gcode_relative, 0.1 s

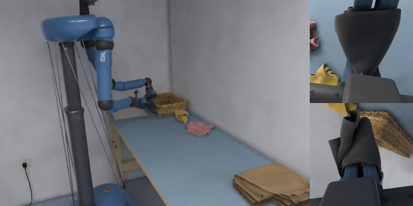R 471 39 180, 86 39 -32, -51 64 -58, 13. L 517 52 148, -7 -59 -80, -50 72 -49, 15. Base. Camera -389 -1885 788, 41 87 -28, 90 -44 -5

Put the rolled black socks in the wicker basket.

T1 G91 G1 X0.0 Y0.0 Z0.0 A0.0 B0.0 C0.0 S13.1
T2 G91 G1 X0.0 Y0.0 Z0.0 A0.0 B0.0 C0.0 S7.8
